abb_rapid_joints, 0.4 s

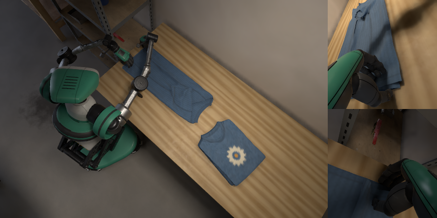R joints 107 2 -66 29 90 -75 -44, 727 -5 816, -3 -7 -100, 37 92 -8, 36, tips 15 21 124, 21 72 125, 4 72 125, -12 73 122, -28 75 109. L joints 84 38 -54 102 93 -76 -29, 531 30 817, -1 -7 -100, -8 99 -7, 36, tips 15 -22 124, 20 -72 125, 4 -72 125, -13 -72 122, -28 -75 109. Torso joints 91. Base. Camera 52 -612 2077, 26 17 -95, 55 -84 0
T_ROB_R: MoveAbsJ [107.4,1.9,-65.8,28.9,89.8,-75.3,-44.5], vmax, fine, tool0;
T_ROB_R: g_MoveTo 36.0;
T_ROB_R: Set_thumb [15.1,21.0,124.4];
T_ROB_R: Set_index [20.9,71.6,125.1];
T_ROB_R: Set_middle [3.9,72.3,125.1];
T_ROB_R: Set_ring [-12.4,72.7,121.6];
T_ROB_R: Set_little [-27.6,74.7,109.2];
T_ROB_L: MoveAbsJ [84.1,37.9,-54.1,102.0,93.5,-76.4,-29.3], vmax, fine, tool0;
T_ROB_L: g_MoveTo 35.5;
T_ROB_L: Set_thumb [15.3,-21.8,124.4];
T_ROB_L: Set_index [20.5,-72.3,125.2];
T_ROB_L: Set_middle [3.8,-72.3,125.4];
T_ROB_L: Set_ring [-12.8,-72.5,121.8];
T_ROB_L: Set_little [-27.9,-74.6,109.4];
Set_torso [90.9];
Set_base [0.0,0.0,0.0];

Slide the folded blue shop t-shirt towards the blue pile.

T_ROB_R: MoveAbsJ [106.9,2.5,-65.5,29.6,89.9,-75.0,-44.5], vmax, fine, tool0;
T_ROB_R: g_MoveTo 23.8;
T_ROB_R: Set_thumb [15.6,33.1,122.4];
T_ROB_R: Set_index [20.9,66.0,124.6];
T_ROB_R: Set_middle [3.9,69.4,124.7];
T_ROB_R: Set_ring [-12.4,66.7,121.6];
T_ROB_R: Set_little [-27.6,68.7,109.2];
T_ROB_L: MoveAbsJ [84.6,37.4,-54.8,101.6,92.8,-77.0,-28.9], vmax, fine, tool0;
T_ROB_L: g_MoveTo 26.0;
T_ROB_L: Set_thumb [15.7,-31.6,122.4];
T_ROB_L: Set_index [20.4,-68.1,124.7];
T_ROB_L: Set_middle [3.8,-70.3,125.4];
T_ROB_L: Set_ring [-12.8,-67.5,121.7];
T_ROB_L: Set_little [-27.9,-68.6,109.4];
Set_base [0.1,0.2,0.0];
